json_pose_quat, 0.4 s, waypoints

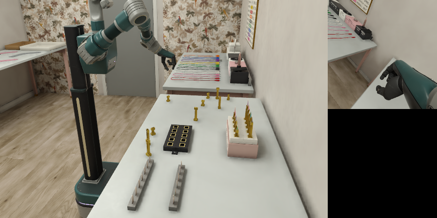R 439 131 174, 13 11 -99, 95 29 16, 9, tips 15 29 124, 15 64 126, 6 43 74, -10 40 67, -22 39 59. Base. Camera 687 -1475 579, -17 91 -39, 98 17 -2
{"arm": {"position": [0.439, 0.131, 0.174], "rotation": [0.018, 0.592, 0.802, 0.084], "gripper": 0.009, "thumb": [0.015, 0.029, 0.124], "index": [0.015, 0.064, 0.126], "middle": [0.006, 0.043, 0.074], "ring": [-0.010, 0.040, 0.067], "little": [-0.022, 0.039, 0.059]}, "base": [0.000, 0.000, 0.000]}

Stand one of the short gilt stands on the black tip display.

{"arm": {"position": [0.441, 0.048, 0.152], "rotation": [0.009, 0.805, 0.592, 0.032], "gripper": 0.010, "index": [0.015, 0.064, 0.125], "ring": [-0.010, 0.040, 0.066], "little": [-0.021, 0.039, 0.059]}}
